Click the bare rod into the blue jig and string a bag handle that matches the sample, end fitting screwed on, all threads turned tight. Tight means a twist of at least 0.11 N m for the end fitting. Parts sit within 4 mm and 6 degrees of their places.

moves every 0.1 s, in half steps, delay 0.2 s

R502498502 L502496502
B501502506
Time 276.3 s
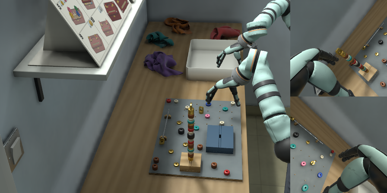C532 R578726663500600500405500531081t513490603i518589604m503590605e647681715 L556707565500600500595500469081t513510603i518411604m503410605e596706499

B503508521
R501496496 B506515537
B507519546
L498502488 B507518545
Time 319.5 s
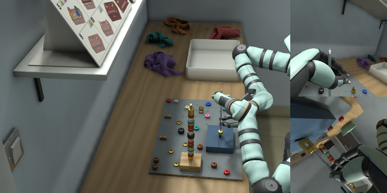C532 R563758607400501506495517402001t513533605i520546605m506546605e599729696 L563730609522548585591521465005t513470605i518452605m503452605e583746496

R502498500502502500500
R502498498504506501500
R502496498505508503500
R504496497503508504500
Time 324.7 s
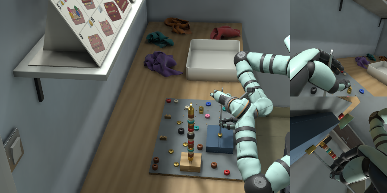C532 R564763611400499509491501400001t513533604i521546605m506547605e602739699 L564735619522548585591521465025t513479605i518442605m503442605e579752506

L498500480
L493504461
L490506445
L486506439
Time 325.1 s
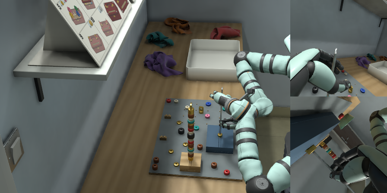C532 R564763611400499509491501400001t513533604i521546605m506546605e602739699 L564735616522548585591521465026t513480605i518442605m503441605e580752504

L488506445
L489506455
L495502474
L500498492
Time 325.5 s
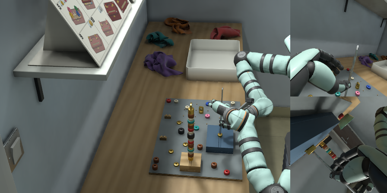C532 R564763611400499509491501400001t513533604i521546605m506547605e602739699 L560738602522547585591521465026t513480605i518442605m503441605e589748490

Rt501508497
hold
hold
hold
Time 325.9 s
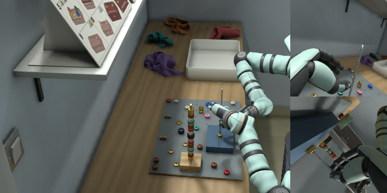C532 R564763611400499509491501400001t513533604i521546605m506547605e602739699 L560738601522547585591521465026t513480605i518442605m503441605e590748488

Lt500501500i500498500m500501500
Lt500507501i499491502m500507497
Lt499518501i497480501m501520481
Lt500526499i496477499m501520468
Lt500524498i496478497m502513466
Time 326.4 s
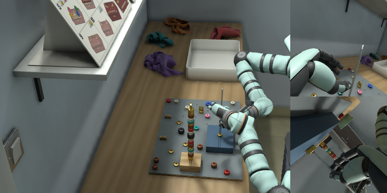C532 R564763611400499509491501400001t513533604i521546605m506547605e602739699 L560738601522548585591521465030t513483605i517436607m503445603e590748488

Lm501503478
Lm500502490
Lt500503499m500501495
Lm500501496
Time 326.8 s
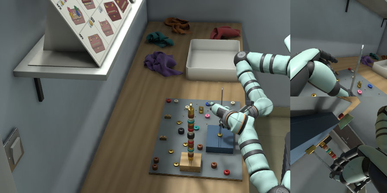C532 R564763611400499509491501400001t513533604i521546605m506547605e602739699 L560738601522548585591521465059t513509604i513412604m505463567e590748488

hold
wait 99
Rt500505499i499497499m500498499 Lt500491502i499509502
Rt500501500i500499500m500499500 Lt500486502i499514502
Rt500499500i500501500m500501500 Lt500484501i500516501
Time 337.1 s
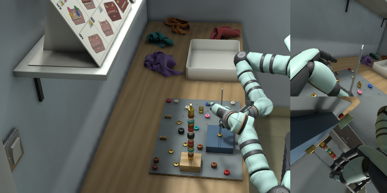C532 R564763611400499509491501400001t513533604i521546605m506547605e602739699 L560738601522548585591521465061t512511603i513411604m505464562e590748488

Rt500499500i500502500m500502500 Lt500488500i500511500
Rt500498500i500502500m500502500 Lt500491500i500510500
Rt500498500i500503500m500503500 Lt500489500i500511500
Rt500493500i500507500m500507500 Lt500488500i500511500
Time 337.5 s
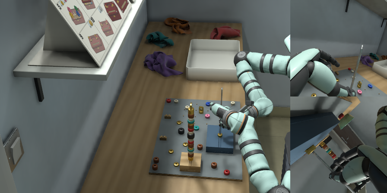C532 R564763611400499509491501400004t513531605i521548605m506548605e602739699 L560738601522548585591521465037t513495605i513427605m505464562e590748488

Rt500488500i500512500m500512500 Li500512500
Rt500484500i500516500m500516500 Lt500491500i500509500
Rt500486500i499513500m500513500 Lt500491500
Lt500498499i500504499
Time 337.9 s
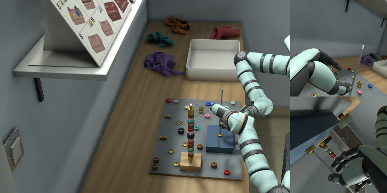C532 R564763611400499509491501400021t513523605i521557605m506557605e602739699 L560738601522548585591521465017t513482605i512441606m505464562e590748488

Lt501489497i502514496m500500499
Lt500498500i500502500m500499500
Rt500499500 Lt500491498i501508498m500500499
Lt499504501i499495502m500500501
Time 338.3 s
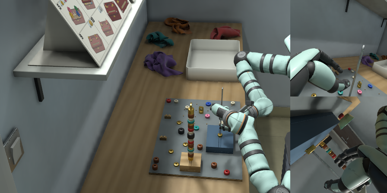C532 R564763611400499509491501400042t513512605i520567605m506567605e602739699 L560738601522548585591521465004t513474603i513451604m505464562e590748488

Lt500501501
R504498501498500498500 Lt500503501
R504496499496500491500
R504496499497500482500 Li500499500
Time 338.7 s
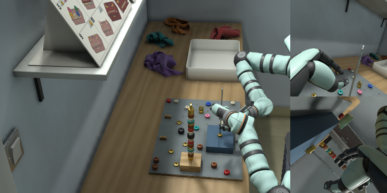C532 R564763611400499509491501400043t513512605i520567605m506567605e602739699 L560738601522548585591521465004t513473604i513450605m505464562e590748488

R506496499495500474500
R506496497494500467500
R506496497493500465500e501456504
R506496497493498465500
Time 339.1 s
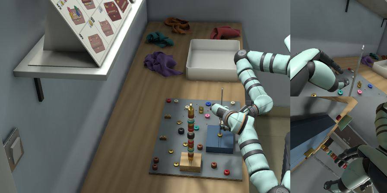C532 R565764611402515509491499400043t513511605i520567605m506567605e602735700 L560738601522548585591521465005t513474604i513448606m505464563e590748488

R506496497493498465500
R506496499493500465500
R504496499494500467500
R506496501495500472500
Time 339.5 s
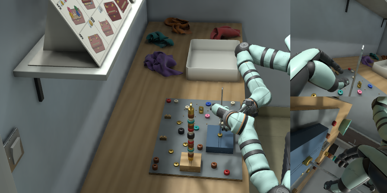C532 R566765610409541507491497400043t513511605i520567605m506567605e603726701 L560738601522547585591521465005t513474604i513448606m505464563e590748488

R519498504498500480500
R529500511501500482500
R532504520501502475500
R532506529502504469500
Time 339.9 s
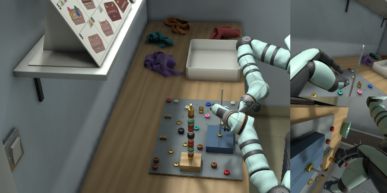C532 R568765610418557506490496401043t513511605i520567605m506567605e604722702 L560738601522547585591521465005t513474604i513448606m505464563e590748488

R520506533501506465500
R506506533500506465500 L500504502498500500500
R495506536500508465500e528464517 L499522504490500500500
R487504539499510464500e527462513 L498542509482500499500
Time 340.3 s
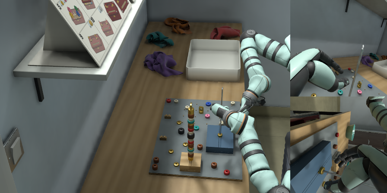C532 R574768617435575509486500401043t513511605i520567605m506567605e611713707 L560738601522548585591521465005t513474604i513448606m505464563e590748489

R476500543498510466500e524466510 L496562511475500499500
R466494545498512466500e520472506 L499574515469502498500e492502512
R454496547496514466500e508484500 L501586514465502499500e479510528
R440494550494514467500 L503584516465502499500
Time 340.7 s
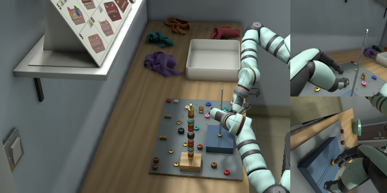C532 R570770626457590512480503402043t513511605i520567605m506567605e616706710 L559750603523559577591515462006t513474604i513448606m505464563e588749492

R426494549492514469500 L506580521465502499500
R417488546490514471500 L511564524468502502500
R414492543488516472500 L518546529476502503500
R411494535485516472500 L518528529486502503500
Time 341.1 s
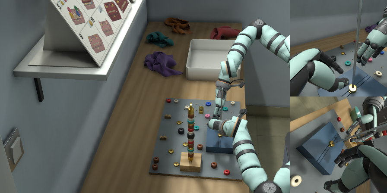C532 R556769637482598510470504405043t513511605i520567605m506567605e614707709 L560769606525577559591503458006t513474604i513448606m505464563e582751500

R411500527483516473500 L509512517
R414504520483518475500 L503500504498500500500
R419506515485518474500e442560440
R429508512485516476500e442568430
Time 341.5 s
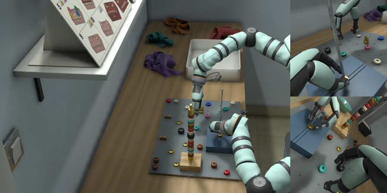C532 R537769644504600499460501408043t513511605i520567605m506567605e604716701 L562775611524582552590501457006t513474604i513448606m505464563e580753505

R445510510488512480500e449558426
R465508507493508485500e463540432
R486506501
R500500498500502500500
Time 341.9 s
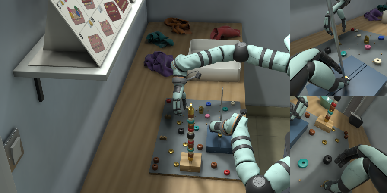C532 R523771647521597487451499413043t513511605i520567605m506567605e594727687 L562775611524582552590500457006t513474604i513448606m505464563e580753505

hold
hold
L502498500
hold
